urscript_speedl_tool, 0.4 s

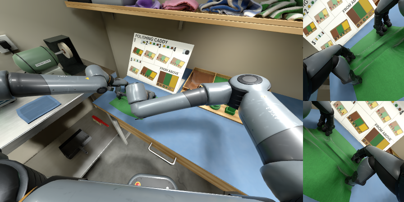R -33 462 382, 0 100 1, 39 -1 92, 62, tips 17 6 124, 27 84 125, 6 86 124, -16 82 121. L -176 462 470, 2 100 0, -63 1 -78, 65, tips 16 -5 124, 27 -87 125, 6 -87 124, -16 -85 121. Base. Head 5 49. Camera 1298, 0 75 66, 100 0 0

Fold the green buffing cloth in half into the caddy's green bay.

speedl(in_tool([0.001, 0.008, -0.002, 0.00, 0.00, 0.00]), a=5) # right
rq_move(43) # right
set_thumb([0.000, -0.022, 0.000]) # right
set_index([0.000, 0.020, 0.000]) # right
set_middle([0.000, 0.020, 0.002]) # right
set_ring([0.000, 0.019, 0.000]) # right
speedl(in_tool([-0.001, -0.008, 0.000, 0.00, 0.00, 0.00]), a=5) # left
rq_move(22) # left
set_thumb([0.001, 0.026, -0.002]) # left
set_index([0.002, -0.019, -0.002]) # left
set_middle([0.000, -0.026, 0.000]) # left
set_ring([-0.002, -0.022, 0.001]) # left
set_base([0.000, 0.000, 0.000])
set_head([0.00, 0.00])
